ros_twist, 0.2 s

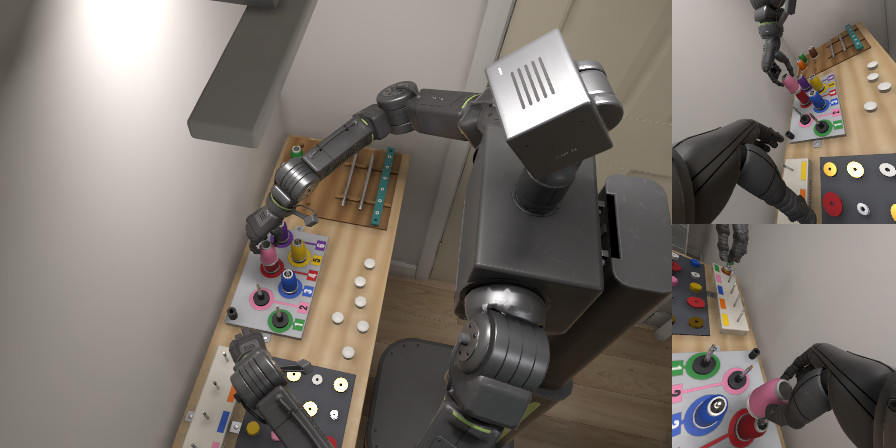R 522 -76 167, -1 0 -100, 77 63 -1, 19, tips 12 17 104, 13 59 105, 6 38 53, -8 34 48, -18 34 44. L 452 188 196, 0 0 -100, -57 82 0, 81, tips 13 10 103, 18 -89 104, 3 -89 105, -11 -90 102, -24 -88 86. Base. Camera 236 504 1201, 12 -54 -83, -98 -21 0

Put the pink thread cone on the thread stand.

right_twist: {linear: {x: 0.033, y: 0.161, z: -0.013}, angular: {x: 0.00, y: -0.01, z: 0.01}}
right_gripper: {position: 0.003}
right_thumb: {thumb_x: 0.000, thumb_y: 0.000, thumb_z: 0.000}
right_index: {index_x: 0.000, index_y: 0.000, index_z: 0.000}
right_middle: {middle_x: 0.000, middle_y: 0.000, middle_z: 0.000}
right_ring: {ring_x: 0.000, ring_y: 0.000, ring_z: 0.000}
right_little: {little_x: 0.000, little_y: 0.000, little_z: 0.000}
left_twist: {linear: {x: 0.000, y: 0.002, z: -0.001}, angular: {x: 0.00, y: 0.00, z: 0.00}}
left_gripper: {position: 0.081}
left_thumb: {thumb_x: 0.000, thumb_y: 0.000, thumb_z: 0.000}
left_index: {index_x: 0.000, index_y: 0.000, index_z: 0.000}
left_middle: {middle_x: 0.000, middle_y: 0.000, middle_z: 0.000}
left_ring: {ring_x: 0.000, ring_y: 0.000, ring_z: 0.000}
left_little: {little_x: 0.000, little_y: 0.000, little_z: 0.000}
cmd_vel: {linear: {x: 0.000, y: 0.000}, angular: {z: 0.00}}
